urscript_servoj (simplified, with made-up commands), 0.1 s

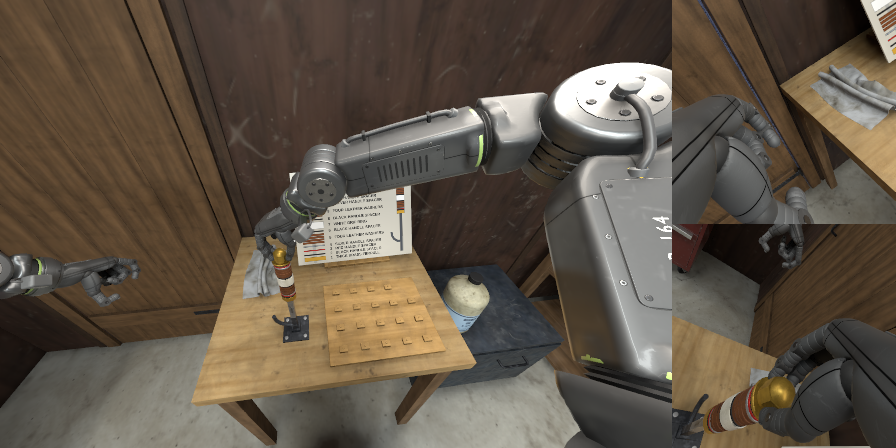R joints 125 26 -116 109 107 -37 14, 462 29 298, 1 -2 -100, 45 89 -1, 20, tips 12 21 104, 20 53 105, 5 53 105, -8 34 49, -18 33 44. L joints 88 79 -94 93 111 -48 -4, 523 369 201, -9 -33 -94, -97 26 0, 26, tips 13 -13 91, 13 -66 91, 6 -37 63, -8 -33 55, -18 -33 50. Torso joints 719. Base. Camera 138 -17 621, 76 -16 -62, -21 -98 0
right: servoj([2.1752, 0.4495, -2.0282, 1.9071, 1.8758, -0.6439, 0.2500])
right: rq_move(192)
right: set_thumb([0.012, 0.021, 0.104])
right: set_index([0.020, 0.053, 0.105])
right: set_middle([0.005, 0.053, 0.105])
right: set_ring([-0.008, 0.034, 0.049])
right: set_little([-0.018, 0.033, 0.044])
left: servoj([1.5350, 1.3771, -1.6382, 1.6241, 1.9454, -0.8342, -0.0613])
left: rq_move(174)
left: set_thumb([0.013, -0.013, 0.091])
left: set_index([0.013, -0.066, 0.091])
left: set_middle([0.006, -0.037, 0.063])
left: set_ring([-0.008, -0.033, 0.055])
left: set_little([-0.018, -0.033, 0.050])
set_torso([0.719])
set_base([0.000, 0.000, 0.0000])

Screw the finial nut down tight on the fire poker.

right: servoj([2.4345, 0.2605, -2.2281, 2.0298, 1.5139, -0.6372, 1.2929])
right: rq_move(240)
right: set_thumb([0.015, 0.038, 0.099])
right: set_index([0.019, 0.045, 0.103])
right: set_middle([0.005, 0.045, 0.101])
right: set_ring([-0.008, 0.035, 0.048])
right: set_little([-0.018, 0.034, 0.044])
left: servoj([1.5366, 1.3776, -1.6376, 1.6248, 1.9441, -0.8356, -0.0594])
left: rq_move(175)
left: set_thumb([0.013, -0.014, 0.091])
left: set_index([0.013, -0.066, 0.092])
left: set_ring([-0.009, -0.034, 0.055])
set_base([0.000, 0.000, 0.0001])
